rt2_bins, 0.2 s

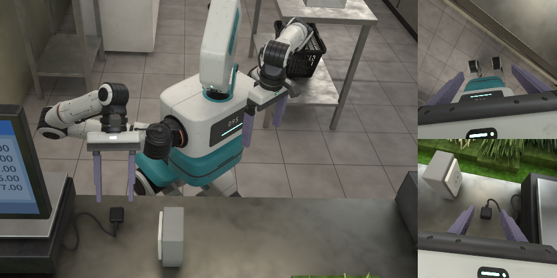R 193 -494 85, 49 -40 -78, -63 -77 0, 68. L 301 -52 130, 0 0 -100, 0 -100 0, 128. Camera 833 -860 920, -51 56 -66, 70 71 6

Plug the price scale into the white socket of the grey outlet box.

0 128 128 128 128 128 128 119 128 128 128 128 128 128 0
